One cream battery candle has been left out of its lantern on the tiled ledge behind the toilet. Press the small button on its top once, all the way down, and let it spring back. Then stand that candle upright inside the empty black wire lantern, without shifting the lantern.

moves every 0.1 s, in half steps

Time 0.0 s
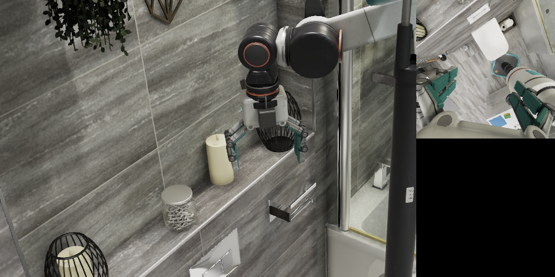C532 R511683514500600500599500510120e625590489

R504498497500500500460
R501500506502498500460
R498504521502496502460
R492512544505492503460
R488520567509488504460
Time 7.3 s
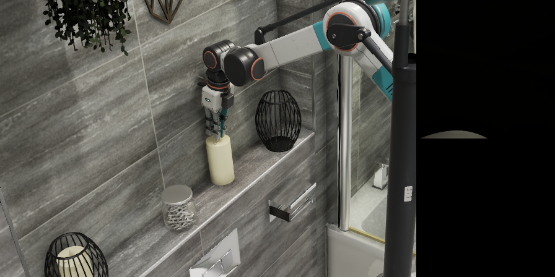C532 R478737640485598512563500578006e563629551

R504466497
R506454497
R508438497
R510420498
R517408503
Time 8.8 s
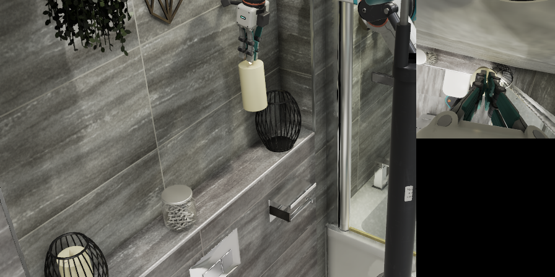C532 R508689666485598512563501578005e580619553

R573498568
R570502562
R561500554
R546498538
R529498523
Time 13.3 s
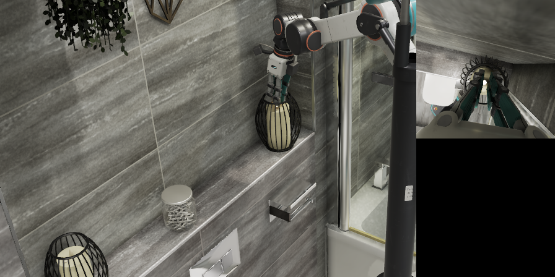C532 R525735681482597514563500578016e583633568

hold
R503490495
R507476495
R512460490
R519444482
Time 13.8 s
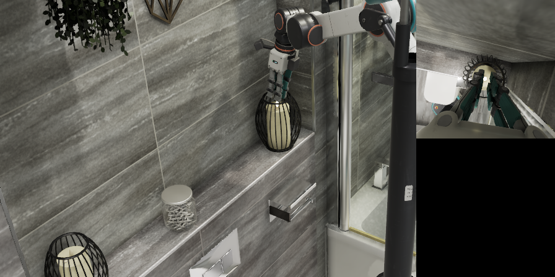C532 R527729680482597514563500578015e585630566

R530434474
R544428463
R553428456500500500540
R556434453500500500540
R550448460500500500540
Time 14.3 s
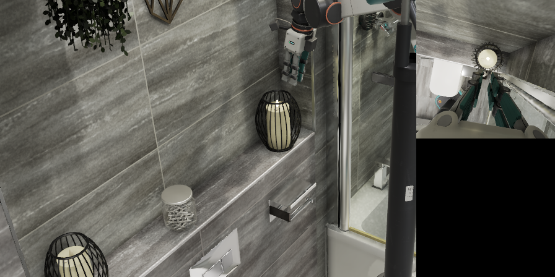C532 R539711669482597514563500577028e593615554

R534466473500500500540
R518482487500500500533
R507492495
hold
hold
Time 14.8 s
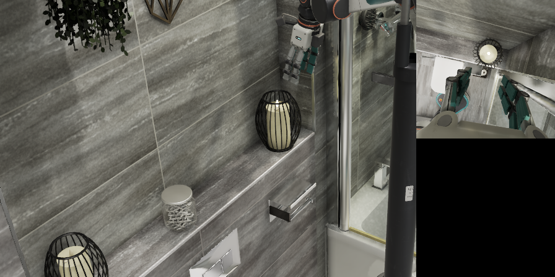C532 R542708667482597514563500577072e596610550

hold
hold
hold
hold
hold
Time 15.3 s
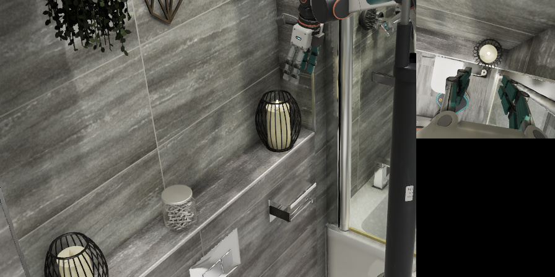C532 R542708667482597514563500577072e596610550

hold
hold
hold
hold
hold
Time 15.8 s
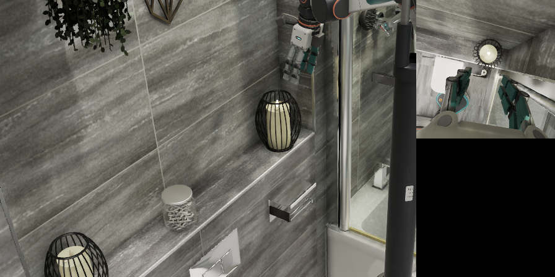C532 R542708667482597514563500577072e596610550

done
